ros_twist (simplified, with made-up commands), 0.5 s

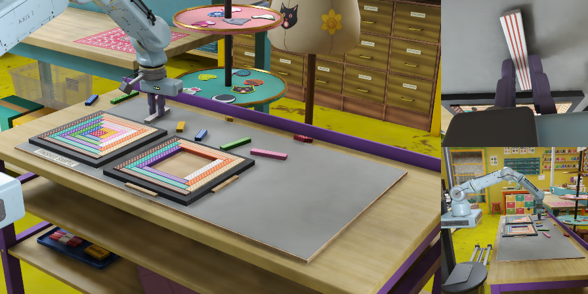R 709 56 746, 0 0 -100, 17 -98 0, 15. Base. Camera -443 -1038 1352, 72 55 -41, 61 -80 -1

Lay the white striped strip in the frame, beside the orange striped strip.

twist: {linear: {x: -0.011, y: -0.025, z: 0.058}, angular: {x: 0.00, y: 0.00, z: -0.17}}
gripper: {position: 0.000}
cmd_vel: {linear: {x: 0.000, y: 0.000}, angular: {z: 0.000}}
